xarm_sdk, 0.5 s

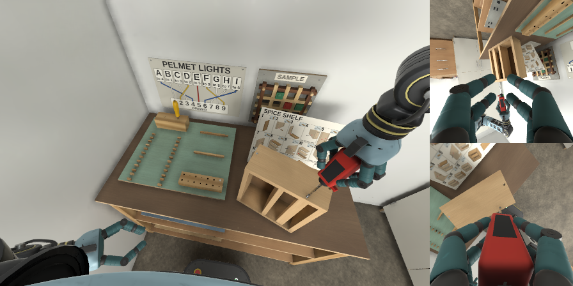R 353 -234 465, -3 -1 -100, -80 -60 3, 33, tips 20 -23 129, 19 27 130, -19 23 130, -19 -25 131. L 181 219 293, 42 -81 -41, 91 39 17, 18, tips 19 17 131, 19 -17 131, -19 -17 131, -19 16 131. Base. Head 8 52. Camera 126 11 806, 61 9 -79, 14 -99 0
right.set_servo_cartesian([353.2, -233.7, 464.9, 178.4, 0.4, -53.1])
right.set_gripper_position(252)
right.move_thumb(19.6, -22.8, 129.2)
right.move_index(18.6, 26.5, 130.2)
right.move_middle(-18.6, 23.3, 130.0)
right.move_ring(-18.6, -25.2, 130.6)
left.set_servo_cartesian([181.3, 218.8, 293.2, 157.2, 63.3, 92.5])
left.set_gripper_position(135)
left.move_thumb(18.5, 16.8, 131.2)
left.move_index(18.6, -17.2, 131.2)
left.move_middle(-18.6, -16.7, 130.9)
left.move_ring(-18.6, 16.4, 131.0)
base.move(0.0, 0.0, 0.0)
head.move(7.9, 51.9)

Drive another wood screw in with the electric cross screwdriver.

right.set_servo_cartesian([351.5, -233.4, 458.2, 178.1, 0.4, -53.1])
right.set_gripper_position(138)
right.move_thumb(18.5, 14.7, 106.8)
right.move_index(18.6, -28.7, 88.1)
right.move_middle(-18.6, -28.7, 88.9)
right.move_ring(-18.6, 28.8, 86.6)
left.set_servo_cartesian([180.1, 219.5, 293.3, 157.3, 63.4, 92.5])
left.move_thumb(19.0, 16.8, 131.3)
left.move_middle(-18.6, -16.2, 131.1)
left.move_ring(-18.6, 16.6, 131.1)
base.move(-0.1, 0.1, 0.0)
